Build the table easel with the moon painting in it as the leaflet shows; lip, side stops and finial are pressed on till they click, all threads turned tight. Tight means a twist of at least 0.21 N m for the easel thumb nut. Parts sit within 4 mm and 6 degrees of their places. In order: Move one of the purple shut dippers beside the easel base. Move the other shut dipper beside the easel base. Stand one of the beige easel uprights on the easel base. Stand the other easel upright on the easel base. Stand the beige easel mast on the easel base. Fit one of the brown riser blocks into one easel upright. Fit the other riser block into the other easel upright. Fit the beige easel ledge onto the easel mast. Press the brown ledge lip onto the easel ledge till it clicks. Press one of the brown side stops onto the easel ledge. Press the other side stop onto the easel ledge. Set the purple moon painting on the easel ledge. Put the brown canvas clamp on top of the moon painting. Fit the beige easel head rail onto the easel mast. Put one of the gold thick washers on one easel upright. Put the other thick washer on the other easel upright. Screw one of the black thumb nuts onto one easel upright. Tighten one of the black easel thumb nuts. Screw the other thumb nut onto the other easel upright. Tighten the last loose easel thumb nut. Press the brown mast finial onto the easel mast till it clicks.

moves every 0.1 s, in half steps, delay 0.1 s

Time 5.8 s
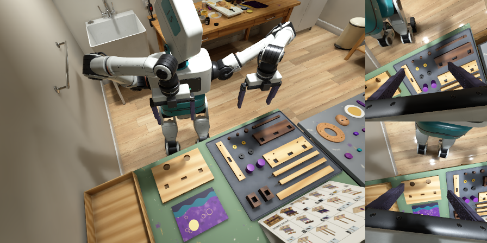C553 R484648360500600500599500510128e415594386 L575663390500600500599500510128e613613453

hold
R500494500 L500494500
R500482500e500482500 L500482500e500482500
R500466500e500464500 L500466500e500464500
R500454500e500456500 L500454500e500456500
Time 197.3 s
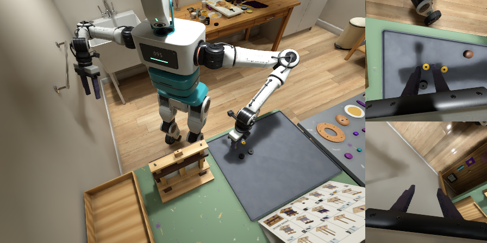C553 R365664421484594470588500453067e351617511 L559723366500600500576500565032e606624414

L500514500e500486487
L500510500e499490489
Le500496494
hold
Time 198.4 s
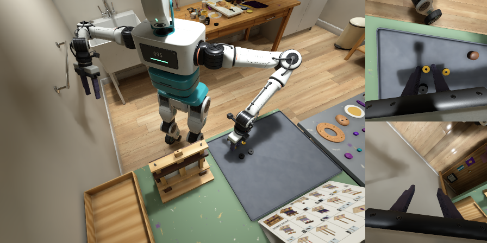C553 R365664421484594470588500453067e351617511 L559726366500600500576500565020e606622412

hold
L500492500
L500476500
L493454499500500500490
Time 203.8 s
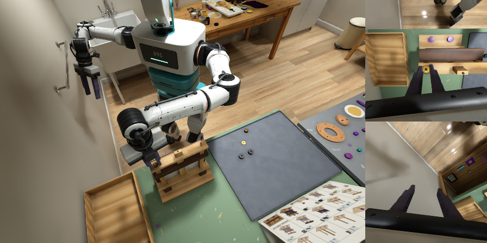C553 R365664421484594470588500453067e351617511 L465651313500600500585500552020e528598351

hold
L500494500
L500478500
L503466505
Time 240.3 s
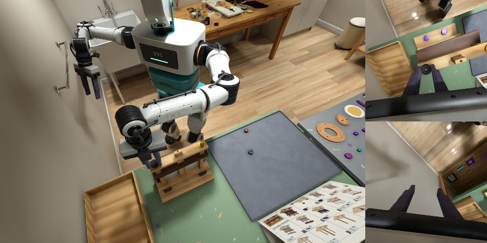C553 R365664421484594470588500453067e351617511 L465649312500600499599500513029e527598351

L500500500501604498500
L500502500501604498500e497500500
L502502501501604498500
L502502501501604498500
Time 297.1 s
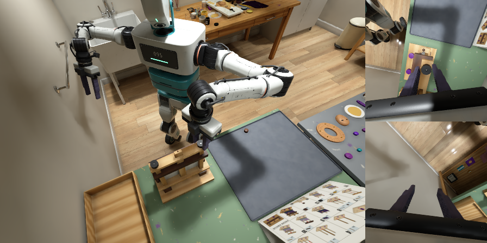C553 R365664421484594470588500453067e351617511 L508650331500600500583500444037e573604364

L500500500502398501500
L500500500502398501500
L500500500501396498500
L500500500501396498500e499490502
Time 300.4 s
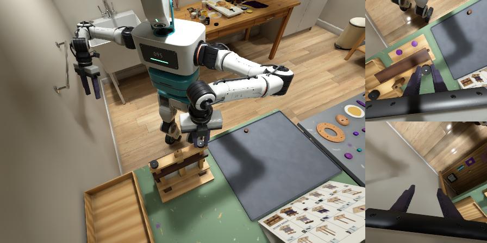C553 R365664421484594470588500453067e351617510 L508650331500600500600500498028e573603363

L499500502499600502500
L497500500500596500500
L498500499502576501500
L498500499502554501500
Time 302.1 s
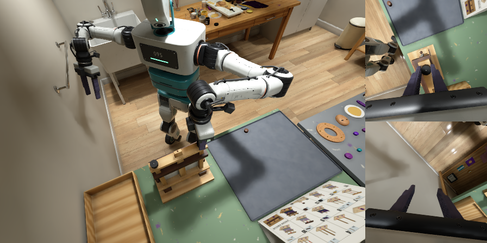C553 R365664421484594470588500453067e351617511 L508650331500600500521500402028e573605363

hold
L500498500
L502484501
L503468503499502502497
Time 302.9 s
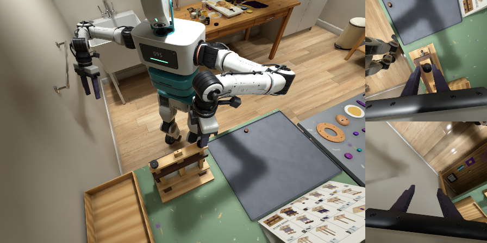C553 R365664421484594470588500453067e351617511 L512642333493600499515500401034e579606368

L573538547504538514500
L582558555504544511500
L582566561503546508500
L582570561503546505500
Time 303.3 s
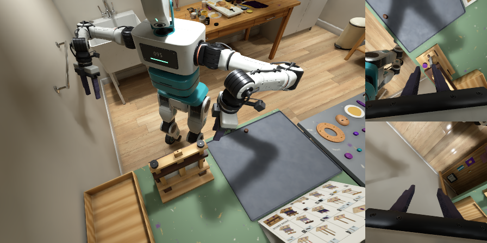C553 R365664421484594470588500453067e351617511 L528652344483599505486503401034e596616385

L580574561505546504500e542540589
L577576561506544502500e532542586
L575576563505544504500
L573576563505544504500
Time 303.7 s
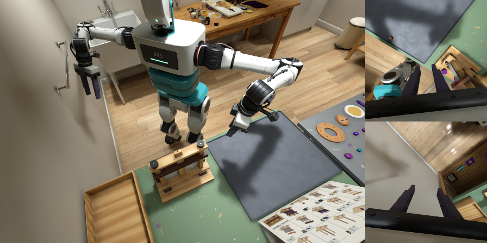C553 R365664421484594470588500453067e351617511 L546668357483598514453504412034e604625406

L573578566506540502500e515504587
L571578564505540504500
L570580566503540505500
L567580566502538504500
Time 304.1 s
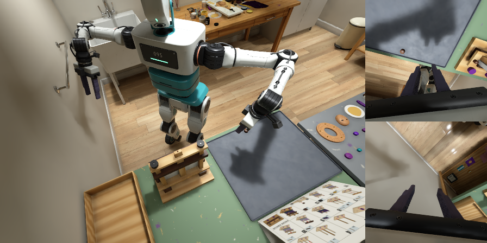C553 R365664421484594470588500453067e351617511 L562686372485596522428505431034e607626425

L563580568502536504500e495502573
L559580567502534507500e492506567
L550574559500528506500e491504556
L539566550499522504500e492500540
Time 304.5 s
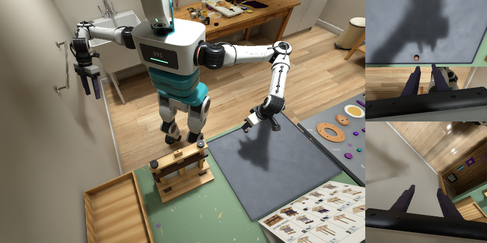C553 R365664421484594470588500453067e351617511 L576704386487595528412502452034e606627440

L522552530500514503500e496504520
L509538511500506500500
L502522501
L500506500
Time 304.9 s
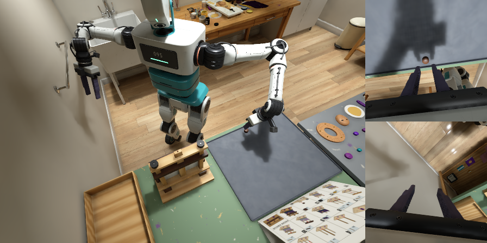C553 R365664421484594470588500453067e351617510 L581715392488595529408500460034e605627442

hold
hold
L498510499
L498522499
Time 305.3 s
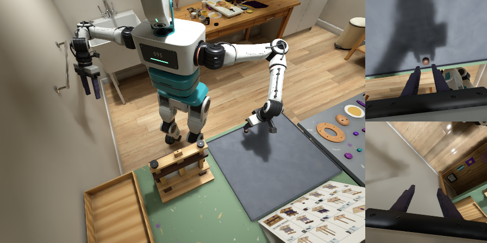C553 R365664421484594470588500453067e351617510 L581715392488595529408500460034e605627442

L500532497499500502500
L501538498e500514494
L500532500
L498522499
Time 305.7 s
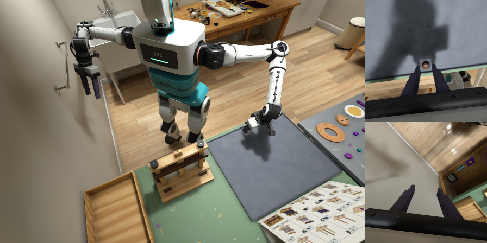C553 R365664421484594470588500453067e351617510 L581722391487595528408500460034e605630440

L500514500
L500508500
L500504500
hold
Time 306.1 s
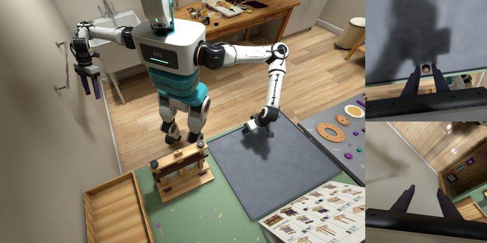C553 R365664421484594470588500453067e351617510 L580725391487595528408500460034e605630439

hold
L500500500500500500481
hold
hold
hold
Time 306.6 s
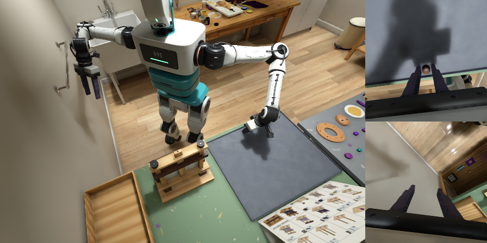C553 R365664421484594470588500453067e351617510 L580725391487595528408500460023e605630439

L500498500
L500484500
L497466497500498500500
L482448490501490498500e500492503
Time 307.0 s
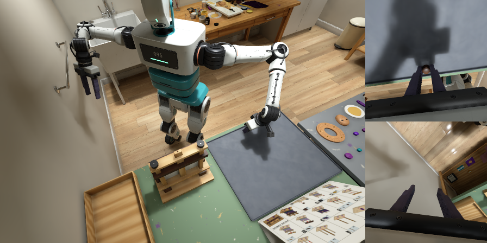C553 R365664421484594470588500453067e351617510 L580722391487595528409499459023e605629440

L467436480503482497500e501498493
L452426469504474498500e503502481
L442420463504470498500e505504470
L439418460504468498500
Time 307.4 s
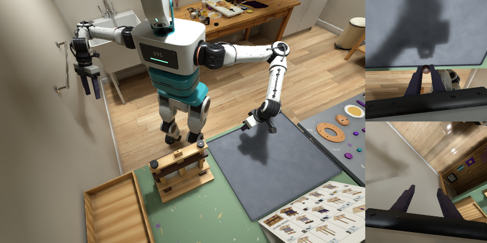C553 R365664421484594470588500453067e351617511 L570705385484595527418502443023e606629437

L437418459503468500500
L436418458503468500500
L434420457503468500500e503500442
L433422455502468501500e500500436
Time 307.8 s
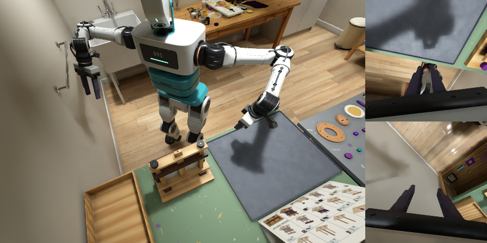C553 R365664421484594470588500453067e351617510 L558689377480595524432504427023e607628429

L431422454500468500500e498494432
L431422454500470500500
L430424453502470501500
L430428453500468503500
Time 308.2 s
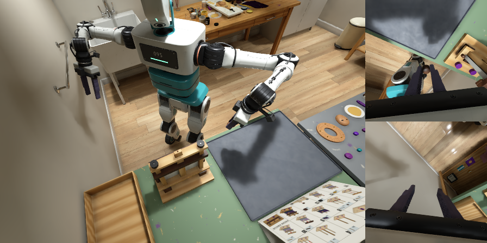C553 R365664421484594470588500453067e351617511 L541670366475595519453505412023e605625409

L431428451499468502500
L430430450499468502500
L428432446499466502500
L428434446499466502500
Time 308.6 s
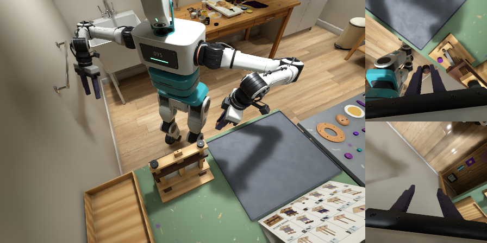C553 R365664421484594470588500453067e351617511 L525654355471595511477504403023e599619391

L428436446499468502500
L425440443497468503500
L423444439497466503500
L425450437499464502500e442458439
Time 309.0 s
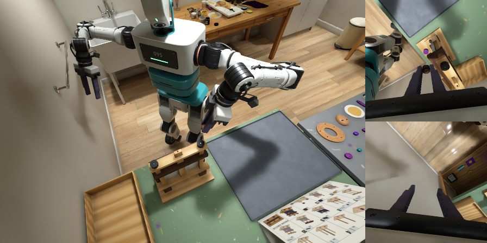C553 R365664421483594470588500453067e351617511 L508640343468595502502503400023e588611375

L423456436497464500500e435454444
L421468429496464499500e434462448
L424482429496464499500e431466454
L439504436496470499500
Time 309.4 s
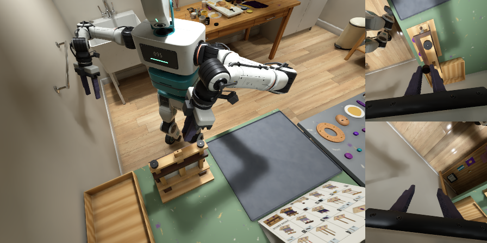C553 R365664421483594470588500453067e351617510 L491633328470595493529502404023e572602363

L455522448496476499500
L475532468498486499500
L492534488498494499500
L498520499
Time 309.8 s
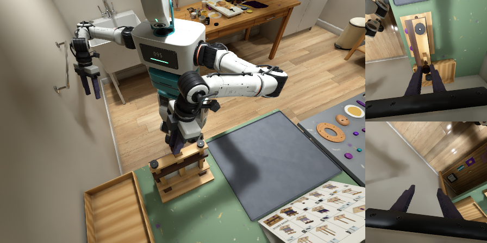C553 R365664421484594470588500453067e351617510 L484639321472595488540500408023e566602360

hold
L500500500
hold
hold
L506502502
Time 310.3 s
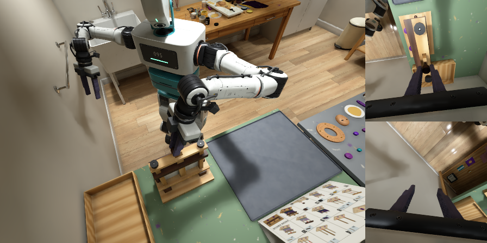C553 R365664421484594470588500453067e351617511 L484640321472595487540499408023e566602360

L509502505
L510502504
L510502504
L509504505
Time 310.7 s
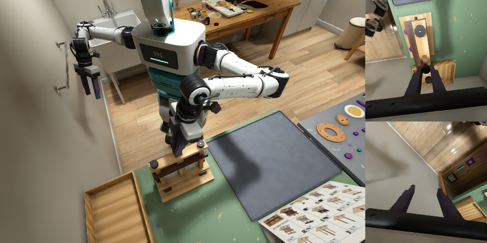C553 R365664421484594470588500453067e351617511 L486640321472595487540499408023e568603361

L506506502
L503510500
L500512500
L500512500
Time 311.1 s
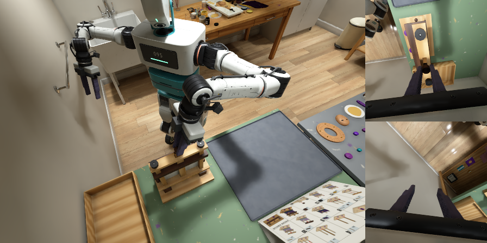C553 R365664421484594470588500453067e351617511 L487641322472595487540499408023e569604361

L500510500
hold
hold
L501512498
L501518498
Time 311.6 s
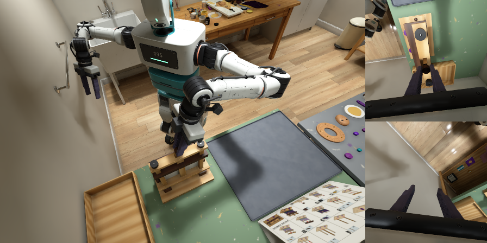C553 R365664421484594470588500453067e351617511 L487642322471595487540499408023e570604361

L501522498
L501524498
L501524498
hold
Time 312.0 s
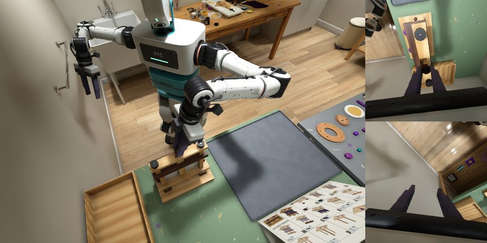C553 R365664421484594469588500453067e351617511 L487643322471595486540499408023e570605361

hold
hold
L503510500
L503504500503500497511
L501502498
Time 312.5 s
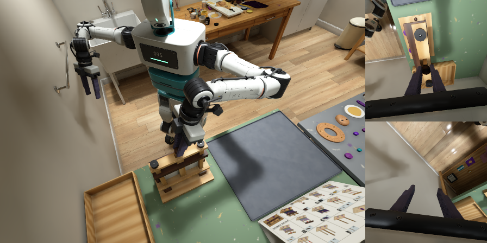C553 R365664421484594470588500453067e351617511 L487644322471595487540500408023e570605361

hold
hold
hold
hold
